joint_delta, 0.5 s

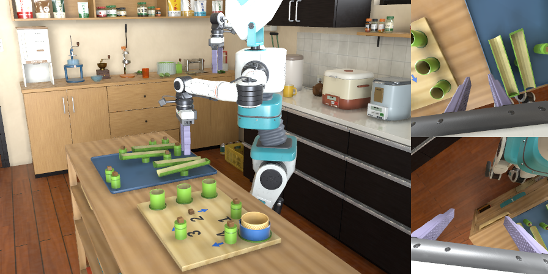R joints 145 63 -105 121 -51 106 -120, 299 -270 374, 0 0 -100, 0 100 0, 128. L joints 98 98 -99 130 -92 90 59, 288 410 146, 0 1 -100, 45 -89 -1, 45. Torso joints 387. Base. Camera -137 1858 656, 22 -93 -29, -97 -23 -1

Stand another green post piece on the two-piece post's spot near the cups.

R498502499503498498500500 L463245506473499455736500 T502 B500500500
